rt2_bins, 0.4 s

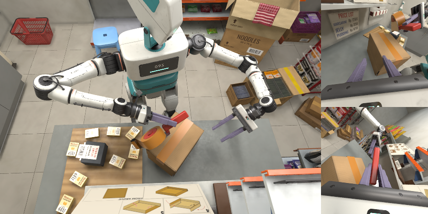R 431 -15 318, 46 85 -25, 66 -15 74, 22. L 523 198 242, 12 -83 -55, -88 -35 33, 60. Base. Camera 733 -180 1124, -44 14 -89, 29 96 1

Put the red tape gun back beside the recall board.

0 157 52 98 104 164 116 255 117 124 110 118 110 119 135 128 128 128
